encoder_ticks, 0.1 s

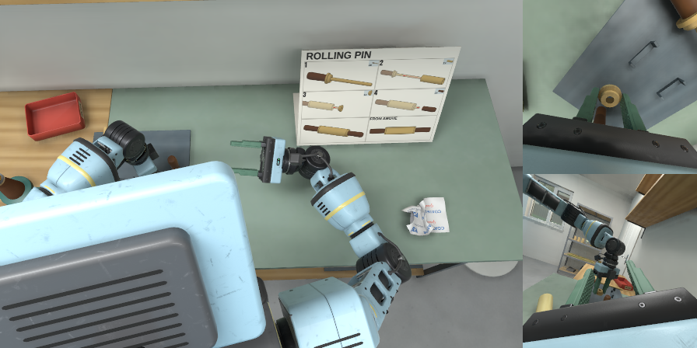R joints 29 40 -20 92 -33 60 -129, 472 -197 218, 23 94 25, 77 -34 55, 56. L joints 93 5 -98 55 88 -74 -23, 566 34 59, 0 -4 -100, 96 29 -1, 38. Torso joints 490. Base. Camera 75 -150 1097, 35 -10 -93, -28 -96 0
2380,2508,1824,3099,1677,2726,584,56,3105,2109,928,2670,3047,1202,1786,38,490,0,0,2048

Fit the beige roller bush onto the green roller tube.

2384,2503,1818,3095,1672,2726,582,56,3118,2159,966,2735,3083,1202,1805,28,491,0,0,2048
